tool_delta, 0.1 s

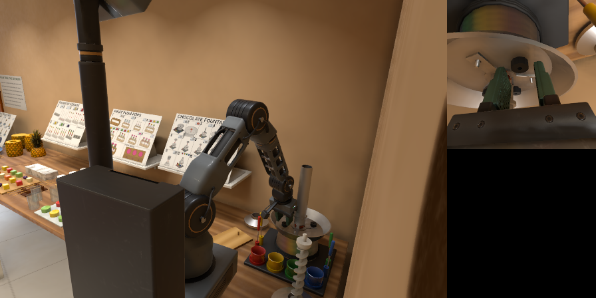R 271 573 978, 21 95 23, -73 0 68, 35. Base. Camera 727, 1 28 96, 100 -4 0

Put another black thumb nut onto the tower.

R502499511 B500500500
